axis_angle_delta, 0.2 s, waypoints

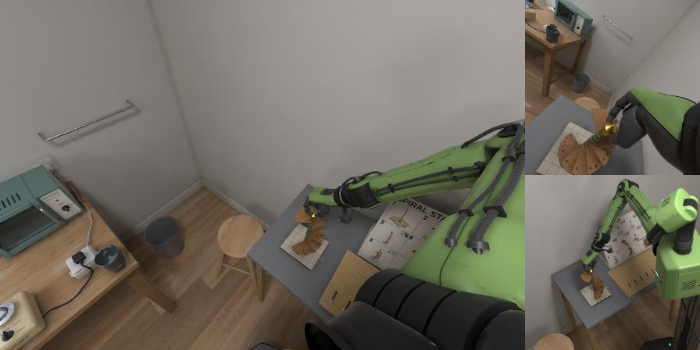R 397 -394 241, 1 0 -100, 95 31 1, 4, tips 5 35 123, 23 63 125, 6 44 69, -10 41 62. Base. Head -29 46. Camera 122 -39 859, 61 -33 -72, -48 -88 0

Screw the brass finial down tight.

position: 0.1 -0.1 -0.1; rotation: 0.34 0.09 -0.94 0.1; gripper: 0.0; thumb: 1.3 0.9 -0.3; index: -0.6 -1.1 -0.4; middle: 0.0 0.0 0.0; ring: 0.0 0.0 0.0
base: 0.0 0.0 0.0
